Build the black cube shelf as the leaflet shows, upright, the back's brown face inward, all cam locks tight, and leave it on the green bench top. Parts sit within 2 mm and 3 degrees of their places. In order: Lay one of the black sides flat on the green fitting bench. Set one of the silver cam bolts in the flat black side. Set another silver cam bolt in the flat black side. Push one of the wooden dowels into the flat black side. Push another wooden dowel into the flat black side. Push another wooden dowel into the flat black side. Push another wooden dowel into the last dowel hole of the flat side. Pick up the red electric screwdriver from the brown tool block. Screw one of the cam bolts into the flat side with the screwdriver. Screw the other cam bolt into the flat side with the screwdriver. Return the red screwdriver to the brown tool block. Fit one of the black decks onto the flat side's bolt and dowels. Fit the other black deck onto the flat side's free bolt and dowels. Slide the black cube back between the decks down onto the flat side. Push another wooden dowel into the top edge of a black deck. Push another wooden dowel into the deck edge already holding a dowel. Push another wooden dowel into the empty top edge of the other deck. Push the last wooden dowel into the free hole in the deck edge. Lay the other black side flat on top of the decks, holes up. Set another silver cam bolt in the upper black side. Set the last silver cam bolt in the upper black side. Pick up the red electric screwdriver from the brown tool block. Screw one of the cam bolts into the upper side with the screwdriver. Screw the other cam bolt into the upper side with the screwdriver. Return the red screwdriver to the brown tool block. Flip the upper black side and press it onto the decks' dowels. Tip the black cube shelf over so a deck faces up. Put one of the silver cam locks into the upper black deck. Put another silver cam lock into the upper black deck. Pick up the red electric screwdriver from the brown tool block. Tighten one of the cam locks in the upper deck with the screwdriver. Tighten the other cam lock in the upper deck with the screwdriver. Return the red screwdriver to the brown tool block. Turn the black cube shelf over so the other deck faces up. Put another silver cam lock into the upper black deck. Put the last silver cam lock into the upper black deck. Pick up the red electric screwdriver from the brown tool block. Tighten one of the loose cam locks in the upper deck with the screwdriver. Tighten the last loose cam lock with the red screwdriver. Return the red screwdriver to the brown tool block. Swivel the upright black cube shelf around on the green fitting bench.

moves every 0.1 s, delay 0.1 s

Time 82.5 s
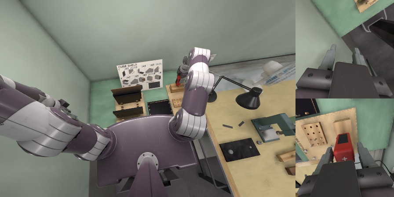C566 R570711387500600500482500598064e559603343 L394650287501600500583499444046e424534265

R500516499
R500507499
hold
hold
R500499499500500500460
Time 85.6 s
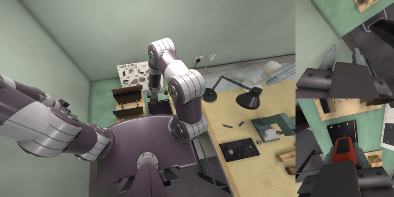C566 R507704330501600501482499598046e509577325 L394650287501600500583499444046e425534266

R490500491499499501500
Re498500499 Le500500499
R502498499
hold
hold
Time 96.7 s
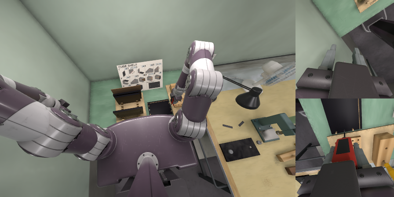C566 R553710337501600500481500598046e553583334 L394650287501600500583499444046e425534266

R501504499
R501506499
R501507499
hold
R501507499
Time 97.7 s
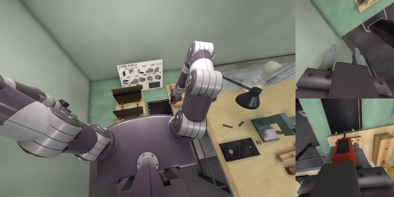C566 R553711337501600500481500598046e553584335 L394650287501600500583499444046e425534267

R501507499
hold
R501507499
R501507499
R501507499
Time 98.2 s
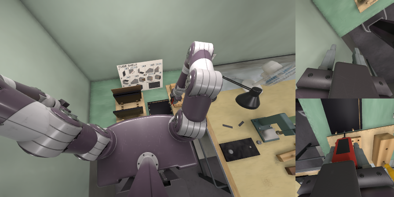C566 R553711337501600500481500598046e553584335 L394650287501600500583499444046e425534266

R501507499
R501508499
hold
hold
hold
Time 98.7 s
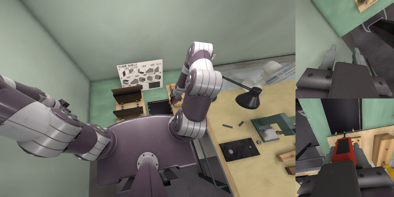C566 R553712337501600500481500598046e553585335 L394650287501600500583499444046e425534267

hold
R501507499
R501508499
hold
hold
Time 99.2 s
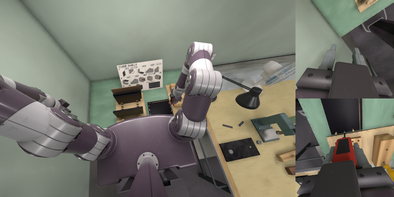C566 R553712337501600500480500598046e553585335 L394650287501600500583499444046e425534267

hold
hold
hold
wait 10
R502500499
R502491500
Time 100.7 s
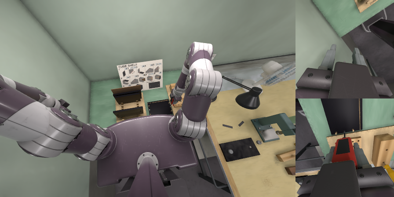C566 R553712337501600500481500598046e553585335 L394650287501600500583499444046e425534266

R502479503
R503471508
R507474525
R513482542e504492500 Le499500500
R518486555
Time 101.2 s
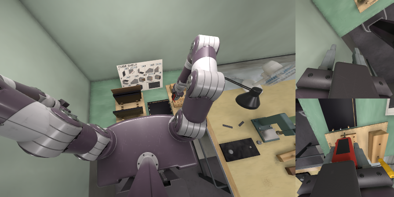C566 R556701347500600500482500598046e554576333 L394649287501600500583500444046e425534266

R519487558
R519487558
R519487556
R519489551
R519492545
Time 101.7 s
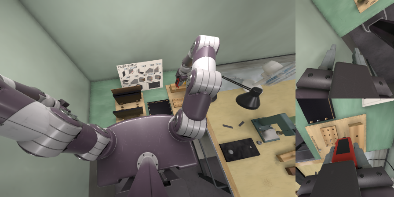C566 R565696376500600499482501598046e557581337 L394649287501600500583499444046e424534265

R516495534
R511497521
R505498509
hold
hold
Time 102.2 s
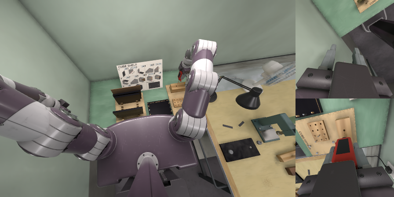C566 R570695387500600500482500598046e559587340 L394649286500600500583499444046e424534265

hold
hold
hold
R499499498
R499499498
hold
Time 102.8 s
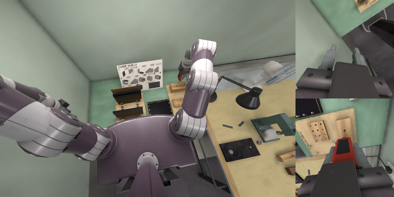C566 R570695387500600500482500598046e559587340 L394649287500600500583499444046e424534265

hold
R500505499
R501513499501499500500
R501517499
R500516499
R500519499
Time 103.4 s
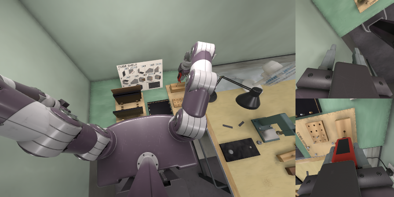C566 R570701387500600501481500598046e559592341 L394649287500600500583499444046e424534265

R500524499
R500527499
R500527499
R500521499
R500512499
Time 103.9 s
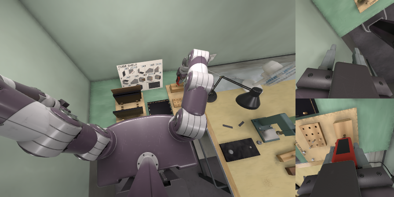C566 R570715387500600500481500598046e560605343 L394649287501600500583499444046e424534265

R500504499
hold
hold
hold
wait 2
R500497499
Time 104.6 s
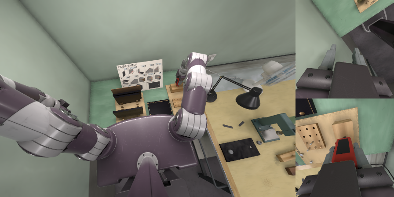C566 R570717387500600501481499598046e560606343 L394649287500600500583499444046e424534265

R501497500
hold
hold
R500498499
hold
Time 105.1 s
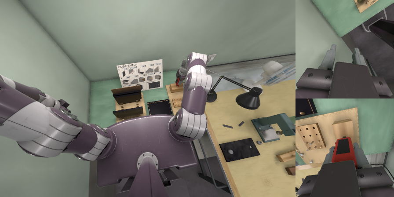C566 R570717387500600500481500598046e560606343 L394650287500600500583499444046e424534265

R500499499500500500520 L503502500500501500486
L508506502500502500500
R500495498 L517514506500504500500
R500488499 L527523511500508500500
R500476499 L535530515501511500500
